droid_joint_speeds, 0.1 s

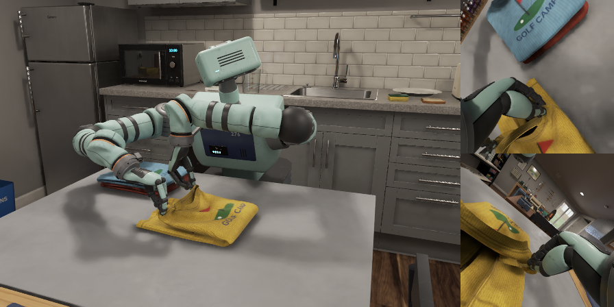R joints 99 49 -59 83 130 -56 -15, 637 15 860, 0 37 -93, 24 90 35, 0, tips 9 36 103, 17 37 103, 2 42 107. L joints 121 41 -72 102 136 -113 42, 483 15 860, 0 59 -81, -14 80 58, 0, tips 13 -37 105, 19 -47 105, 4 -37 103. Torso joints 68. Base. Camera 1373 455 1242, -90 -33 -28, -35 94 0

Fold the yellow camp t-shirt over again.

[-0.20, 0.08, 0.10, 0.08, 0.03, 0.06, -0.17, 1.00, 0.000, 0.000, 0.000, 0.000, 0.000, 0.000, 0.000, 0.000, 0.000, 0.06, -0.23, -0.15, -0.15, -0.02, -0.05, 0.08, 1.00, 0.000, 0.000, 0.000, 0.000, 0.000, 0.000, 0.000, 0.000, 0.000, 0.000, 0.000, 0.000, 0.00]
